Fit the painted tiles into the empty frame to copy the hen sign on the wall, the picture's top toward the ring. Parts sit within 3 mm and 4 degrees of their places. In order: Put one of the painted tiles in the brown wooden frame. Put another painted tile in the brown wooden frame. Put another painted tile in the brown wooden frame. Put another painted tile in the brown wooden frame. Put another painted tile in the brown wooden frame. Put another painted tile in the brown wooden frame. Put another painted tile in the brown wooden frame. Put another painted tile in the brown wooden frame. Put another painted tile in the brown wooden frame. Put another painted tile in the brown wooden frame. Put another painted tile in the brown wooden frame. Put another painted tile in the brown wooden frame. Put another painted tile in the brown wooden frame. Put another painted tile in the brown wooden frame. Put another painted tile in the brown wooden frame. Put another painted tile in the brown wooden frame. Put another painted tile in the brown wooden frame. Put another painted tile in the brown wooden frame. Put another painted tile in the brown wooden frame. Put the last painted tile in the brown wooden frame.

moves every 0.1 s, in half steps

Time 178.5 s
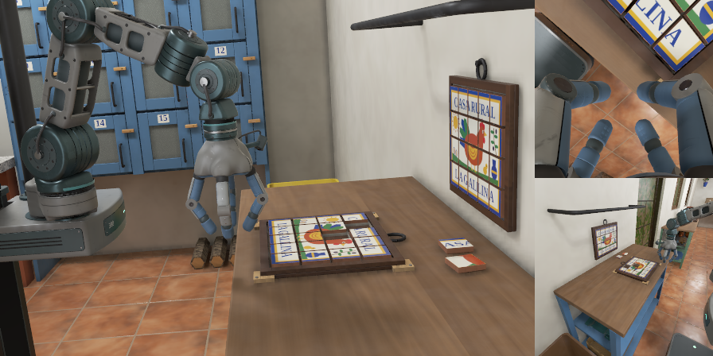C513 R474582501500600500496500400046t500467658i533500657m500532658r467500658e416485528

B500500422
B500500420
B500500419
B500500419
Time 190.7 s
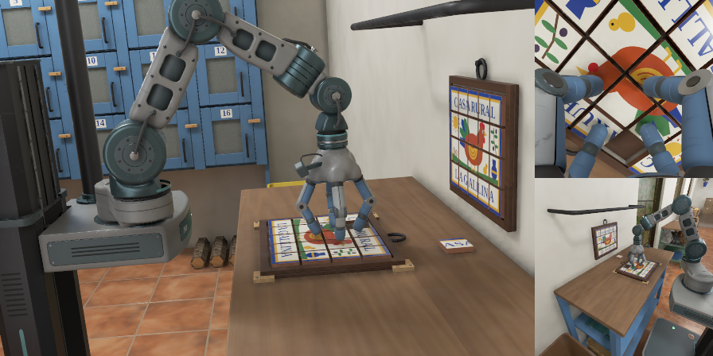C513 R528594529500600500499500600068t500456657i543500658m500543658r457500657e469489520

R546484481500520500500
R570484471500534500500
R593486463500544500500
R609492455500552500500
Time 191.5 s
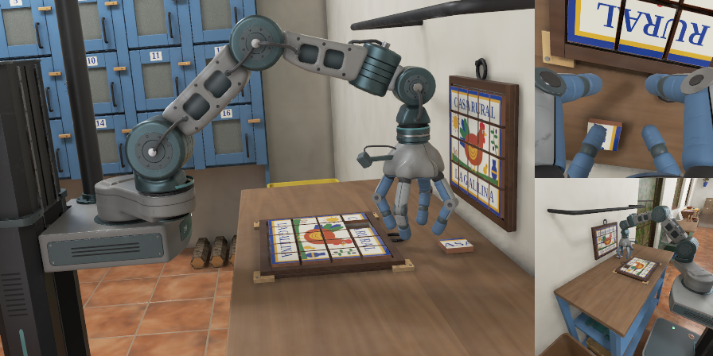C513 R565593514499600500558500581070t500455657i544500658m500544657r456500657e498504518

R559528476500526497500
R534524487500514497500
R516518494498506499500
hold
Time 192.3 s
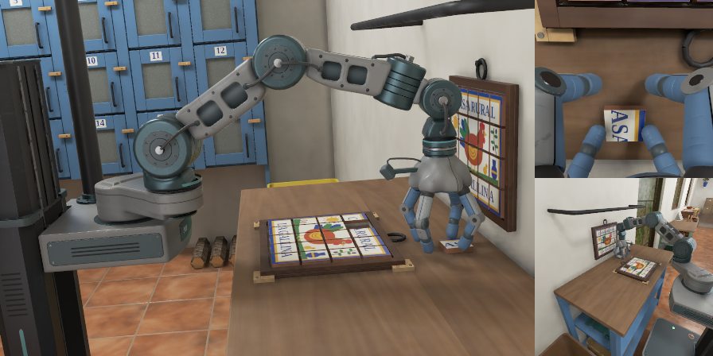C513 R574598510500600500569500573070t500455657i544500658m500544657r456500657e505512518

R499500502t500506500i494500500m500494500r506500500
R496500502t500512500i488500500m500488500r512500500
Rt500512500i488500500m500488500r512500500
R497500500t500502499i496500499m500496499r504500499
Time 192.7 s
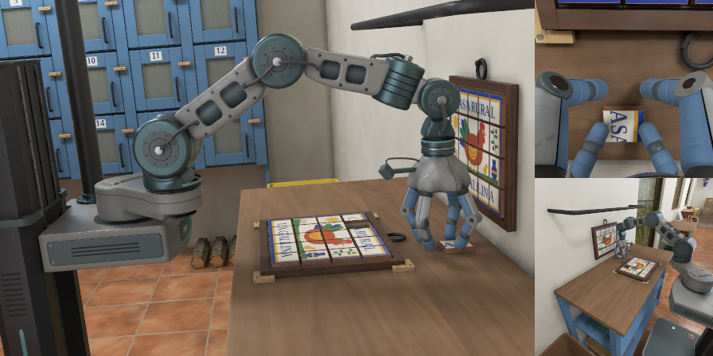C513 R574598510500600500569500573055t500465657i535500658m500539658r461500658e505511518

R494502501t500501499i495500498m500491497r509500497
R490502500t500503498i492500496m500487495r513500495
R486500500
R481500499
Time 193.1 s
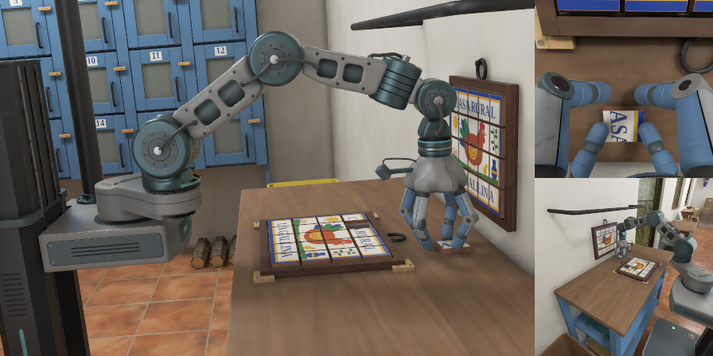C513 R572598510500600500569500573052t500468655i528500654m500539658r461500658e504510518

R480500498e483492493
R481500499e486496492
R486500500
R490500500
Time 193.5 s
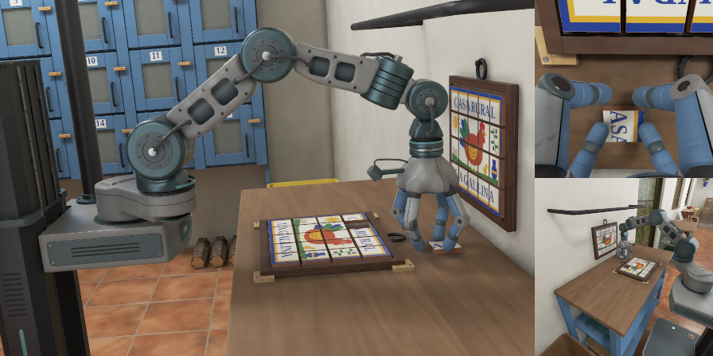C513 R568598510500600500569500572051t500469655i526500654m500539658r461500658e500508517

R494500501
hold
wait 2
Rt500499500i501500501m500488496r512500496
R500498500t500496501i506500502m500493498r507500498
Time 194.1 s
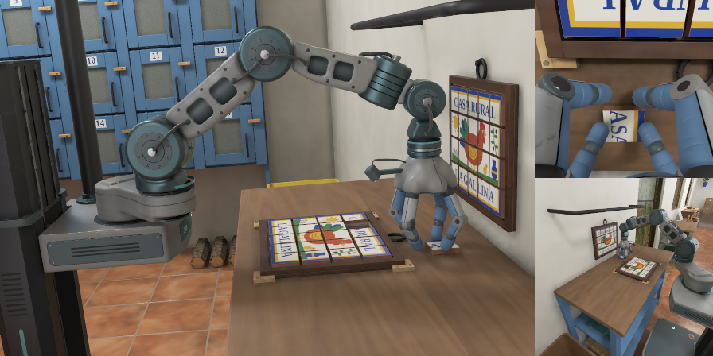C513 R567598510500600500569500573051t500469655i527500654m500539658r461500658e500508517

R500496500t500491502i513500503m500500499r500500499
R500494500t500491502i514500503m500502500r498500500
R500492500500498500500m500503500r497500500
R502492501500494500500
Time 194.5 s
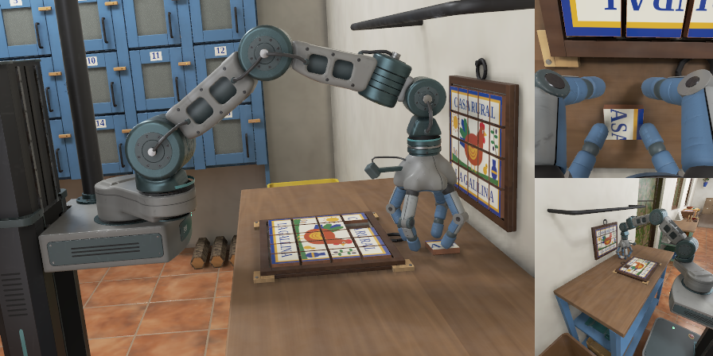C513 R567596510500600500568500573062t500459657i540500657m500541657r459500657e500507517

R507490500500482500500r499500500
R512492501500468500500
R517496500500448500500
R522498501500434500500
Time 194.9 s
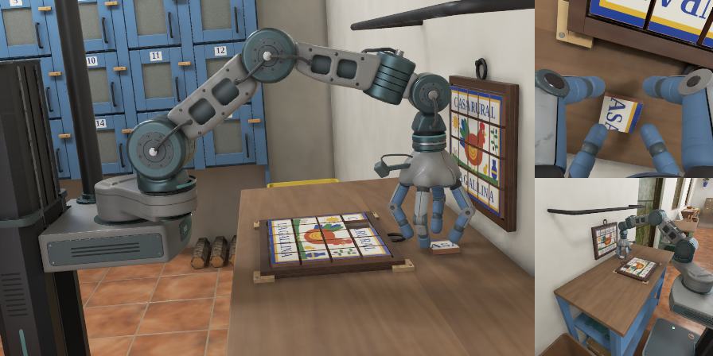C513 R570595510500600500543500590064t500459657i541500657m500542657r458500657e501508517

R524500500500432500500
R523504502500436500500
R519508501500450500500
R511512498498466499500
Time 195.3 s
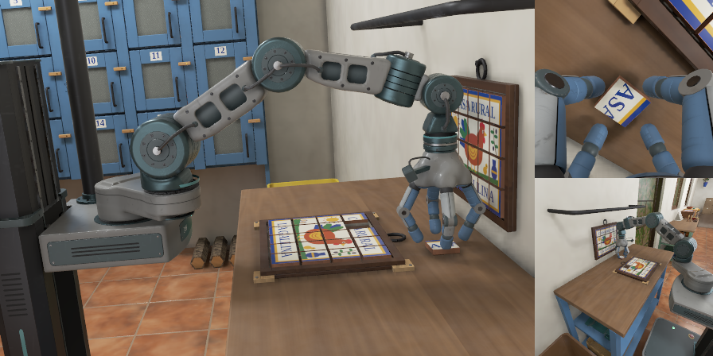C513 R575596510500600500503500600064t500459657i541500657m500542657r458500657e505513517

R506512499498482499500
R502510501
hold
R499502502500500500500
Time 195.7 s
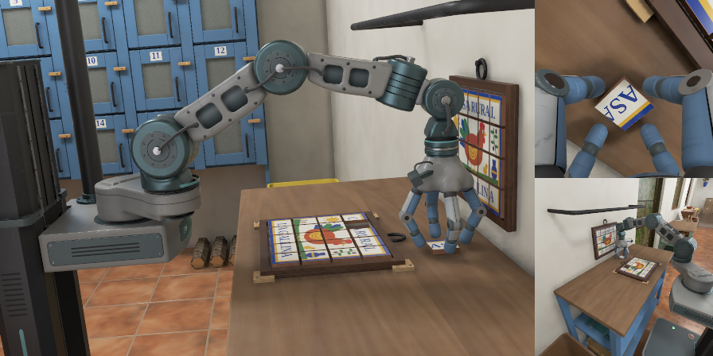C513 R575598510500600500497500600064t500459657i541500657m500542657r458500657e506514518

R500500500
hold
Rt500506500i494500500m500494500r506500500
Rt500512500i488500500m500488500r512500500
Rt500512500i488500500m500488500r512500500
Rt500512500i488500500m500488500r512500500
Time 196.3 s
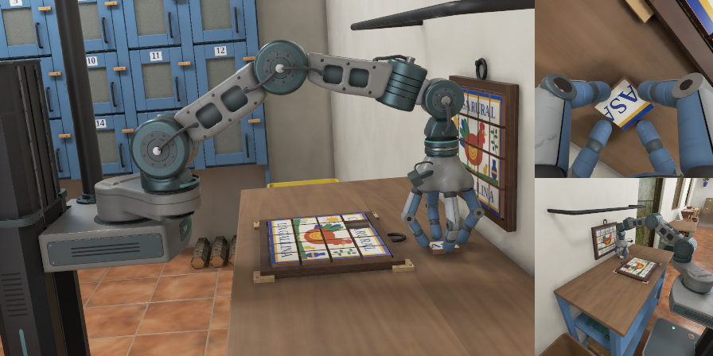C513 R575598510500600500497500600044t500469657i532500657m500532658r468500657e506514518

Ri492500500m500491500r509500500
Rt500505498i493500497m500492497r507500497
Rt500507497i490500496m500489496r510500496
R500502500t500507497i490500496m500490496r509500496
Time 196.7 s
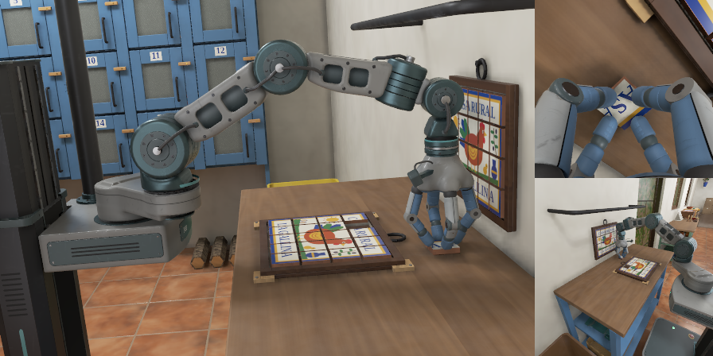C513 R575598510500600500497500600030t500476657i525500657m500525657r476500656e506514518

R500498500i488500496m500489496r510500496
R500494500t500509497i487500495m500488495r512500495
R499490502500502500500i486500494m500486494
R494482505500508500500t500510496i485500493m500485493r514500494
